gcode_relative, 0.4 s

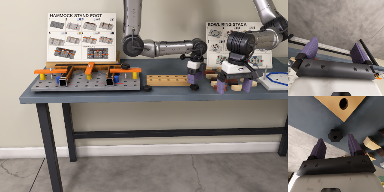R 53 62 59, 0 0 -100, -59 81 0, 64. L 446 50 180, 0 0 -100, 0 -100 0, 94. Base. Camera 1278 -462 593, -88 18 -44, 20 98 0

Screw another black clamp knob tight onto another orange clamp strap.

T1 G91 G1 X-0.2 Y-0.4 Z-3.4
